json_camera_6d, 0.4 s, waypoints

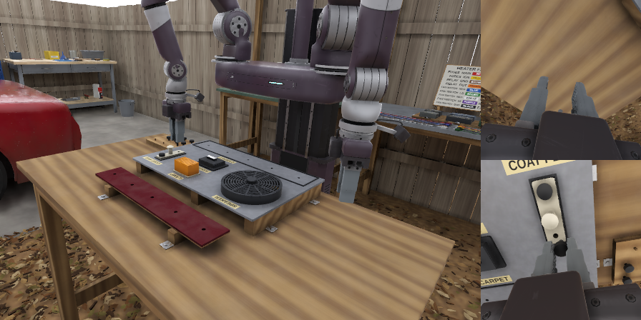R -215 -77 1052, -5 93 36, -73 -28 62, 18. L 222 67 653, -5 94 35, 19 -33 92, 35. Base. Camera 413, 5 -94 -35
{"right": {"position": [-0.215, -0.077, 1.052], "rotation": [-0.679, 0.234, -0.696, -0.732, -0.276, 0.622], "gripper": 0.018}, "left": {"position": [0.222, 0.067, 0.653], "rotation": [-0.980, -0.110, 0.165, 0.193, -0.330, 0.924], "gripper": 0.035}, "base": [0.000, 0.000, 0.000]}

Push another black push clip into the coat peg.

{"right": {"position": [-0.211, -0.068, 1.046], "rotation": [-0.680, 0.224, -0.698, -0.732, -0.270, 0.626], "gripper": 0.000}, "left": {"position": [0.222, 0.067, 0.653], "rotation": [-0.980, -0.116, 0.163, 0.193, -0.331, 0.924], "gripper": 0.035}, "base": [0.000, 0.000, 0.000]}
